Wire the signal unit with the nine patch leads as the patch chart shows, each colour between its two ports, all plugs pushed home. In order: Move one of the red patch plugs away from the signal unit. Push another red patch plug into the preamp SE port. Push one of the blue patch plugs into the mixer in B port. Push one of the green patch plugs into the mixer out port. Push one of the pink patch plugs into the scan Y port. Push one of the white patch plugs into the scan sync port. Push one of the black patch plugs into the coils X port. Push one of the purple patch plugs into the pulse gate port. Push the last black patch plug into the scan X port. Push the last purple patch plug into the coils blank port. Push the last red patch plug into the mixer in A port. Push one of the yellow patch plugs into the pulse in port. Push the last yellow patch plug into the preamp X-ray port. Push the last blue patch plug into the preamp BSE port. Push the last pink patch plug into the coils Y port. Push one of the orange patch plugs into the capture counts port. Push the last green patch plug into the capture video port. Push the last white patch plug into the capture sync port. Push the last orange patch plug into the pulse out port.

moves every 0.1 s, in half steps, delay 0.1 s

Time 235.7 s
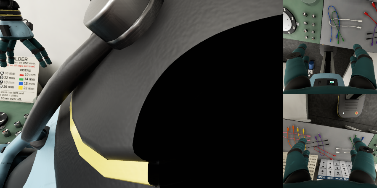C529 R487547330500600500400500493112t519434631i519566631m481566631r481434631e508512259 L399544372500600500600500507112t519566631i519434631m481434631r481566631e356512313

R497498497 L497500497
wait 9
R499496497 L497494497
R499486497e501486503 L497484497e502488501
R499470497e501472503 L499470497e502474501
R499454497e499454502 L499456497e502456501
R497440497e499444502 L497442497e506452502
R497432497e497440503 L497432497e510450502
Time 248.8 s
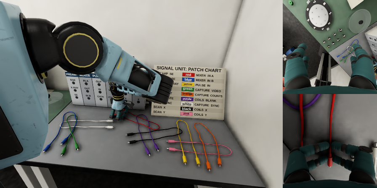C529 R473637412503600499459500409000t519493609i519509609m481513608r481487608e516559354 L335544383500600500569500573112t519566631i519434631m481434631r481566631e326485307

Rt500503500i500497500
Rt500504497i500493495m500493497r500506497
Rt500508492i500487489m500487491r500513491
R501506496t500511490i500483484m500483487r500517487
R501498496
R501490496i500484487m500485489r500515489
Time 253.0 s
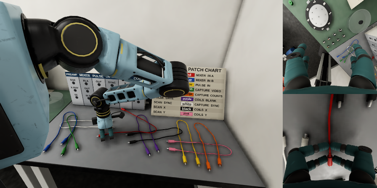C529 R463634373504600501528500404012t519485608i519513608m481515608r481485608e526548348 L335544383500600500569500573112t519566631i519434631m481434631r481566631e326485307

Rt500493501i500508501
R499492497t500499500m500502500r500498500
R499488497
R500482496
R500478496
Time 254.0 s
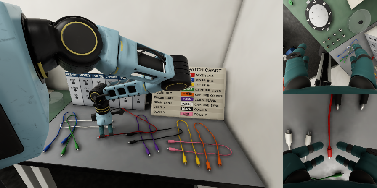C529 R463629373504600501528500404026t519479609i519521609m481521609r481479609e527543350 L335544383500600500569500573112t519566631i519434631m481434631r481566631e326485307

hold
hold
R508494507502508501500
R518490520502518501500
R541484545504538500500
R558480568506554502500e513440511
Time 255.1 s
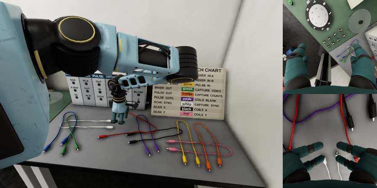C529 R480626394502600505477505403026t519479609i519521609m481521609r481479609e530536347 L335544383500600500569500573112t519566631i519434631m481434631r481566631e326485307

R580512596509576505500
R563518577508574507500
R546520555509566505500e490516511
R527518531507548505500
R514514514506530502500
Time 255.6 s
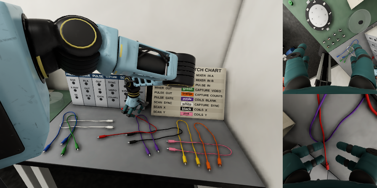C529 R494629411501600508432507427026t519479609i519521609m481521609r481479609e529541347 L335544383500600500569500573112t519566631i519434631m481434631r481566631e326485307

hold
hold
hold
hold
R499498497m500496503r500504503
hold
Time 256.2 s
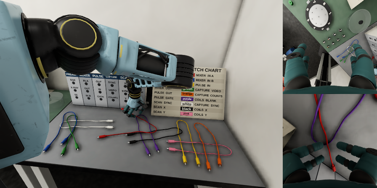C529 R495631413501600510425507434026t519479609i519521609m481521609r481479609e529542347 L335544383500600500569500573112t519566631i519434631m481434631r481566631e326485307

Rm500495503r500505503
Rm500495503r500505503
Rm500495502r500505502
Rm500495502r500505502
Rm500495502r500505502
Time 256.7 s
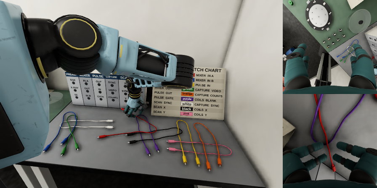C529 R495631413501600510425507434026t519479609i519521609m481513614r481487614e529542347 L335544383500600500569500573112t519566631i519434631m481434631r481566631e326485307

Rm500495502r500505502
Rm500495502r500505502
Rm500495502r500505502
Rm500495502r500505502
Rm500495501r500505501
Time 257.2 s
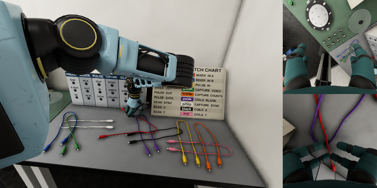C529 R495631413501599510425507434026t519479609i519521609m481507617r481493617e529542347 L335544383500600500569500573112t519566631i519434631m481434631r481566631e326485307

Rm500494501r500506501
Rm500494501r500506501
R501500498m500494501r500506501
R502502501m500494501r500506501
R502504501m500494501r500506501
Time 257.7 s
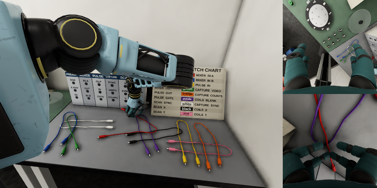C529 R495631413501600510426507434026t519479609i519521609m481506623r481494623e529542348 L335544383500600500569500573112t519566631i519434631m481434631r481566631e326485307

R502504501m500494501r500506501
R501506498m500494501r500506501
R501508498m500496501r500504501
R501506498m500497502r500502502
R501506498m500499502
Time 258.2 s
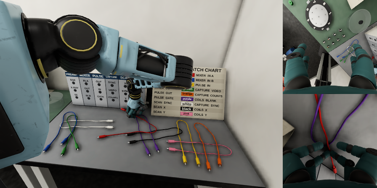C529 R495632413501599510425507434026t519479609i519521609m481506627r481493628e528542348 L335544383500600500569500573112t519566631i519434631m481434631r481566631e326485307

R500498496m500496501
Rm500494500
Rm500494500
Rm500495500
hold
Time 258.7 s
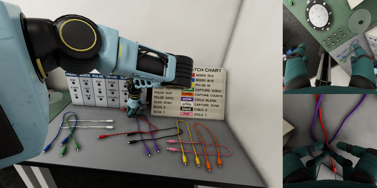C529 R495632413501599510426507434026t519479609i519521609m481504630r481491630e528542348 L335544383500600500569500573112t519566631i519434631m481434631r481566631e326485307

R503502499m500496499
R503502499500502500500m500497498
R504502500m500500498
R504500500m500502498
R503500499499502497500m500502498
R501500492m500500499r500503499
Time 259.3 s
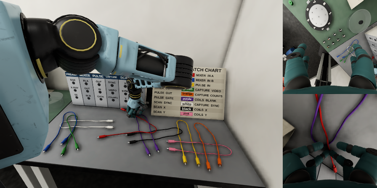C529 R495632413501599510425507434026t519479609i519521609m481506629r481492630e528542348 L335545383500600500569500573112t519566631i519434631m481434631r481566631e326485307

R498500482
R495500468500506500500m500498500r500504499
R490500458501514503500r500506498
R488502453501524503500m500497501r500507498
R487504455499530502500r500504499
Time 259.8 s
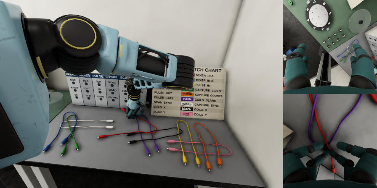C529 R494632409501599510422508438026t519479609i519521609m481507629r481494630e530543344 L335544383500600500569500573112t519566631i519434631m481434631r481566631e326485307

R487504459499534504500m500496500r500502499
R486506463499536504500m500495500
R487506467499538504500m500495499r500505497
R487506467499538504500r500508496
R487506467499538504500m500497498r500512494
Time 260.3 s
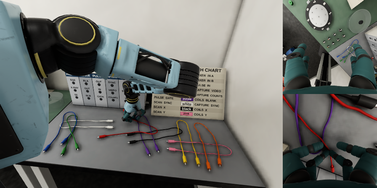C529 R492632403501599511410506456026t519479609i519521609m481504629r481491630e530545339 L335544383500600500569500573112t519566631i519434631m481434631r481566631e326485307

R485504467499538504500m500498498
R483504466499536504500m500499498r500510496
R482504468499536504500m500500499r500505499
R482504468499534504500m500499500r500503499
R482504468499528504500m500499500r500504499
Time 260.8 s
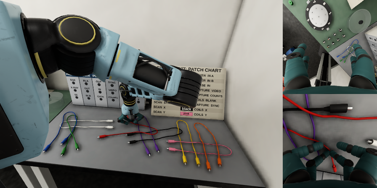C529 R489632397502599511402504481026t519479609i519521609m481506629r481493629e530549334 L335544383500600500569500573112t519566631i519434631m481434631r481566631e326485307

R486504469499520502500r500506499
R489504472499514502500m500498500r500508498
R491504479m500498500
Rr500509498
Rr500509497
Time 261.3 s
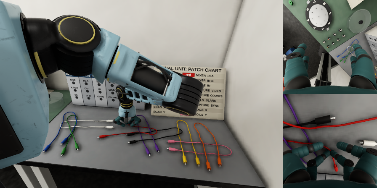C529 R486632392502599511400502496026t519479609i519521609m481507630r481494630e529551329 L335544383500600500569500573112t519566631i519434631m481434631r481566631e326485307

Rr500510496
Rr500510495
Rr500508495
R499498497500500500500m500511500r500493498
R500496496m500521485r500479487
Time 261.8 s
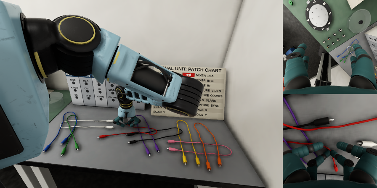C529 R486632392501599511400502496026t519479609i519521609m481507629r481495630e529552329 L335544383500600500569500573112t519566631i519434631m481434631r481566631e326485307

R500492496498500499500m500521484r500477484
R500486496m500513485r500483486
R500480496m500503490r500494490
R501482498m500496494r500503493
R501486498t500501499i500498499m500501500r500499500
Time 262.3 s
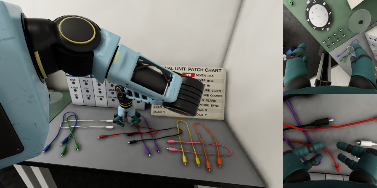C529 R486630392502599510400502496026t519479609i519521609m481527613r481473613e530551329 L335544383500600500569500573112t519566631i519434631m481434631r481566631e326485307

Rt500505497i500491496m500493498r500507498
Rt500499500i500500501m500499498r500501498
R499498497t500498501i500502501m500500498r500500498
R498498499t500499501i500502501m500497498r500504498
R495492507497496501500t500499501i500502501m500498500r500502500
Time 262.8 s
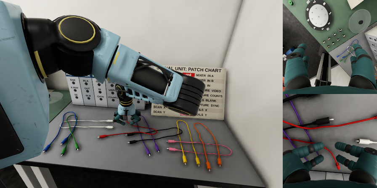C529 R486629392502600510400502496024t519479609i519519609m481523609r481477610e530551329 L335544383500600500569500573112t519566631i519434631m481434631r481566631e326485307

R492486523496492500500r500502500
R482484555489484500500
R473486586485476501500i500501500
R474498593481474499500
R480510584483474500500
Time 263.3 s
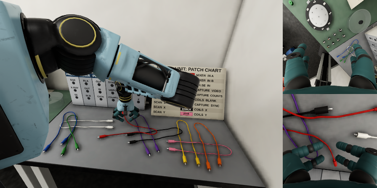C529 R483627399501600505401501489025t519479609i519521609m481521609r481479609e528550339 L335544383500600500568500573112t519566631i519434631m481434631r481566631e326485307

R489516553487482501500
R493514525493488502500
R496508505
hold
hold
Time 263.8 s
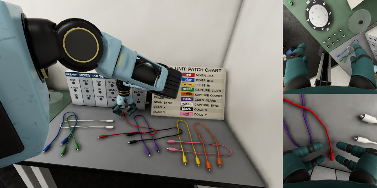C529 R480630410501600495403500476026t519479609i519521609m481521609r481479609e522552352 L335544383500600500569500573112t519566631i519434631m481434631r481566631e326484307

hold
R497500501500496500500
R497502503502492501500
R493506506502488501500
R493512506503486499500
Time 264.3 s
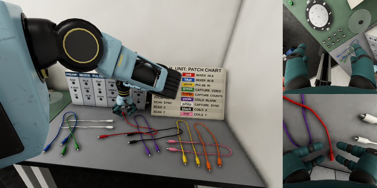C529 R480630411501600496404499473026t519479609i519521609m481521609r481479609e521553352 L335544383500600500569500573112t519566631i519434631m481434631r481566631e326485307

R493518506503488499500
R495524502
R497524501
R499522497500498500500
R501516498
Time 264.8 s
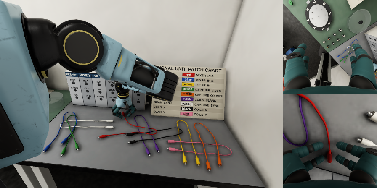C529 R479634412501600497405500467026t519479609i519521609m481521609r481479609e519555353 L335544383500600500569500573112t519566631i519434631m481434631r481566631e326485307

R499512497
hold
hold
hold
hold
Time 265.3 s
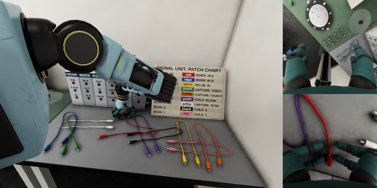C529 R479637412501600497406500467026t519479609i519521609m481520609r481479609e518557353 L335544383500600500569500573112t519566631i519434631m481434631r481566631e326485307

Rt500505500i500495500m500495500r500505500
R501504498
R501506498t500505500i500495500
R500506496t500505500i500495500m500496501r500504501
R500506496t500505500i500495500m500496501r500504501
R500508496t500505500i500495500m500496501r500504501
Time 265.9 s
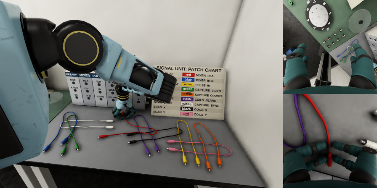C529 R479637412501600497406500467012t519486609i519515609m481514608r481486608e518557353 L335544383500600500569500573112t519566631i519434631m481434631r481566631e326485307

Rt500505500i500495500m500499501r500499501
R501510496t500505500i500495500m500502501
Rt500505500i500495500
Rt500505501i500496501
Rt500503501i500496501
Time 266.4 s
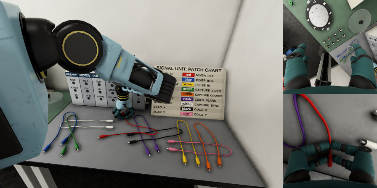C529 R479637412501600497406500467000t519494609i519508609m481513608r481487608e518557353 L335544383500600500569500573112t519566631i519434631m481434631r481566631e326485307

Rt500503497i500494496m500494498r500506498
Rt500508493i500487490m500487492r500513492
R501508496t500511490i500483484m500483487r500517487
R501500496i500484486
R501492496m500485489r500515489
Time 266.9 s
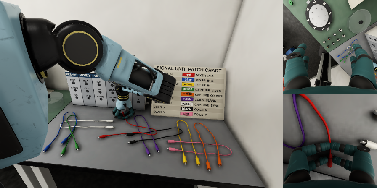C529 R479637412501600497406500467000t519495607i519506607m481511606r481489606e517557353 L335544383500600500569500573112t519566631i519434631m481434631r481566631e326485307

R501478496
R500466496
R500458496
R500458496i500485487
R500466496
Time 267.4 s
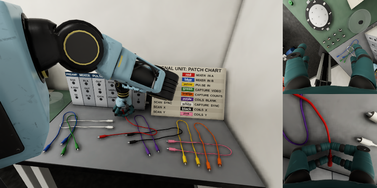C529 R479632412501600497406500467000t519495607i519506607m481511607r481489607e519555353 L335544383500600500569500573112t519566631i519434631m481434631r481566631e326485307

R499476497
R500486500
hold
hold
hold
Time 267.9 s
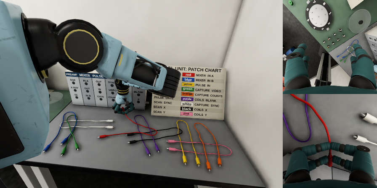C529 R479629412501600497406500467000t519495607i519506607m481511607r481489607e521552353 L335544383500600500569500573112t519566631i519434631m481434631r481566631e326485307

R487492495500502500500
R470486495500506500500
R428478493502512501500
R389470489502518501500
R355468483502522501500
R337470480502522501500
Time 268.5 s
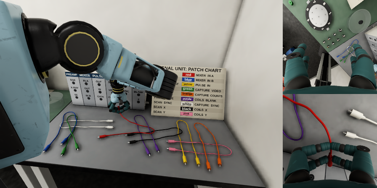C529 R467625411501600497404500474000t519495607i519506607m481511607r481489607e514558356 L335544383500600500569500573112t519566631i519434631m481434631r481566631e326485307

R328474481502522501500
R325478484502522501500
R325484489502522501500
R325488495502524501500m500485488
R328492504502526501500
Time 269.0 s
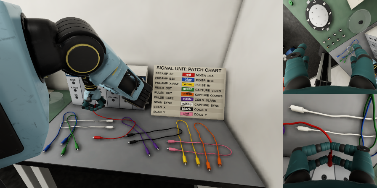C529 R436621409501600498401500488000t519495607i519506607m481511607r481489607e496568363 L335544383500600500569500573112t519566631i519434631m481434631r481566631e326485307

R336498516502528501500
R361506536504524501500
R391512551504520501500
R434516559
R467514554
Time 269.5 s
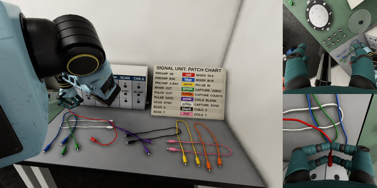C529 R402622415501600498400501507000t519495607i519506607m481511607r481489607e462568370 L335545383500600500568500573112t519566631i519434631m481434631r481566631e326484307

R492512540503502503500
R502506524
hold
hold
R503500499502500501500
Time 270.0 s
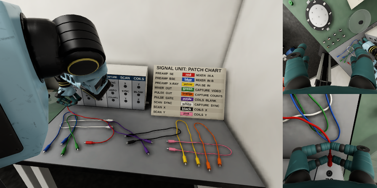C529 R400624422500600499400500508000t519495607i519506607m481511607r481489607e458566372 L335544383500600500569500573112t519566631i519434631m481434631r481566631e326484306

hold
hold
hold
hold
R503500499
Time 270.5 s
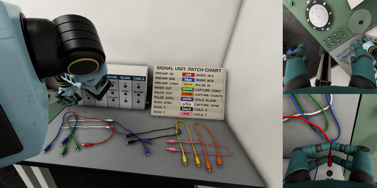C529 R400624422500600500400500508000t519495607i519506607m481511607r481489607e459566372 L335544383500600500569500573112t519566631i519434631m481434631r481566631e326484307

hold
hold
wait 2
R502498505
R503496514
R504496523500498500500
